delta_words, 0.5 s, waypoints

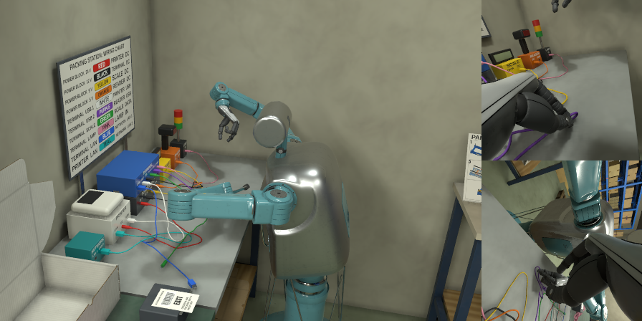R -38 760 2009, -31 82 -49, 85 0 -53, 15, tips 15 26 124, 15 68 125, 6 44 74. L -5 952 1782, 34 83 45, 53 22 -82, 0, tips 15 -41 125, 17 -51 125, 7 -45 63. Base. Camera 974, 2 40 92, 100 -4 0

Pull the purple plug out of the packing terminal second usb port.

R right 0 tipaway 0 open 1t500500500i500499500m500500500 L right 2 away 4 tipaway 0t501485494i502515494m500500500 B500500500
